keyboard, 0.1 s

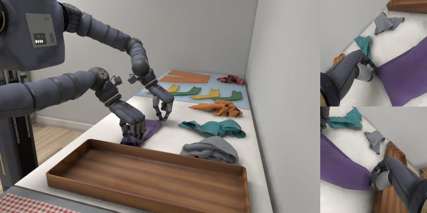R -73 364 684, 3 100 -1, 96 -3 -28, 10, tips 15 29 124, 16 64 125, 6 44 74, -10 40 66, -21 39 60. L 24 371 886, 3 100 -2, -91 4 41, 0, tips 16 -40 123, 17 -54 124, 7 -45 63, -10 -43 56, -22 -42 51. Base. Camera 401, 1 34 94, 100 -4 0

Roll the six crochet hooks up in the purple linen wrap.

R> d1 r5 s2 z2
